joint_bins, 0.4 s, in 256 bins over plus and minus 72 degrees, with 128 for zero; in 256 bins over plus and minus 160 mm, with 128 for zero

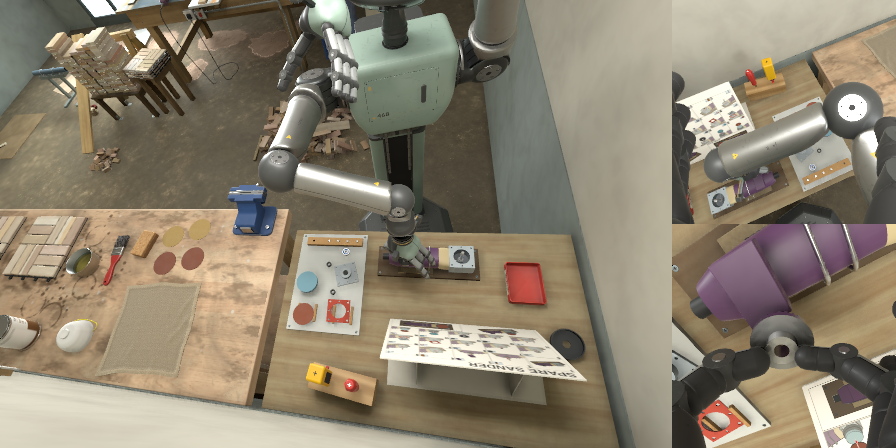R joints 103 19 -111 103 -70 8 118, 497 -54 121, 2 2 -100, 56 82 3, 15, tips 0 -18 130, 23 79 145, 0 15 131, -23 79 145. L joints 163 -1 -82 80 -78 25 -120, 388 -187 707, 69 -38 -61, -58 -80 -15, 126, tips 0 76 145, 23 -74 147, 0 -74 147, -23 -74 147. Torso joints 794. Base. Camera 901 -93 1087, -50 -15 -85, 5 98 -21

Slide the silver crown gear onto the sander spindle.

130 98 128 105 130 137 137 1 128 128 128 128 128 128 128 128 128 128 128 128 128 128 128 128 128 128 128 255 128 128 128 128 128 128 128 128 128 128 128 128 127 128 128 128
